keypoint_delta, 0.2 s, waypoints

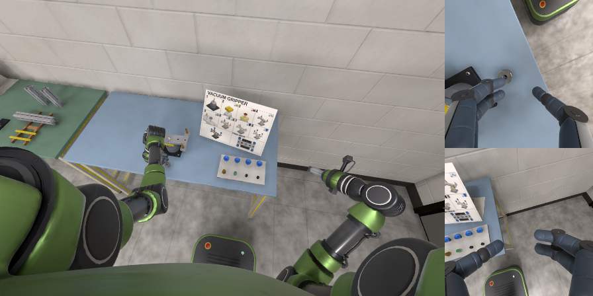R 397 637 277, 23 80 56, 93 -1 -37, 44, tips 0 -31 129, 12 30 131, -12 30 131. L -350 901 445, 3 100 4, -67 5 -74, 44, tips 0 31 145, 12 -30 147, -12 -30 147. Base. Camera 969, 0 85 52, 100 0 0

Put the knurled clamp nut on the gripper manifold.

R500500500504500499496500502t500500500i500500500m500500500 L517495521488500510522499481t500500500i500500500m500500500 B500500500
